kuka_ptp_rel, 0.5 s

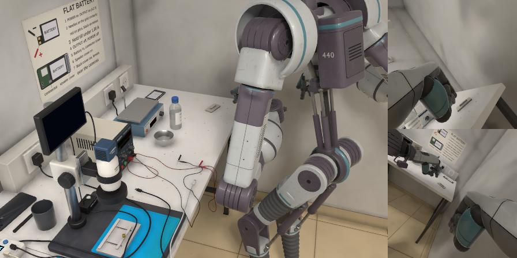R joints -34 13 43 138 79 -62 -53, 254 -387 76, 23 13 -97, 84 47 26, 0, tips 29 54 100, 26 60 154, 8 54 93. L joints 9 21 -64 126 -76 -64 68, 413 -81 88, 75 -1 -66, -66 10 -74, 0, tips 30 -54 100, 26 -60 154, 8 -55 93. Torso joints 516. Base. Camera -586 1032 872, 64 -55 -53, -65 -76 0

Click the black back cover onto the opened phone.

SET_base({forward 4.0, left 18.2, turn_left 7.09})
